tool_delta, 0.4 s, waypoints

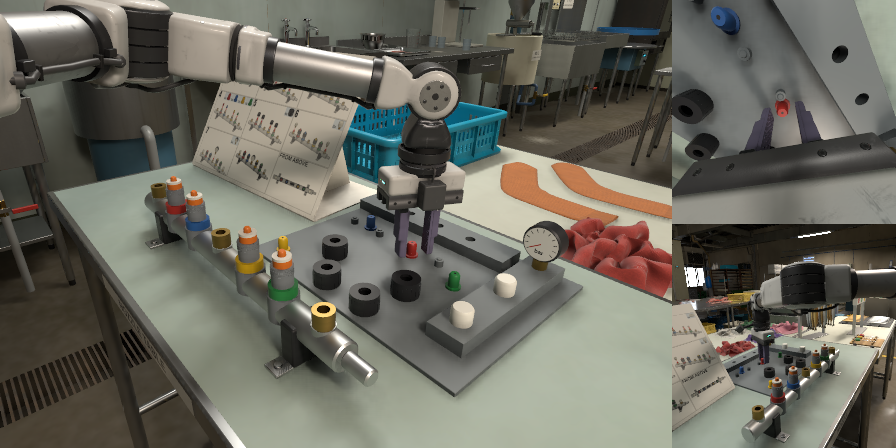R 119 325 582, -1 100 -1, 97 1 26, 32. Base. Camera 351, 0 45 89, 100 -1 0

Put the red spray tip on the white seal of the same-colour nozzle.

R500500502500500500478 B500500500
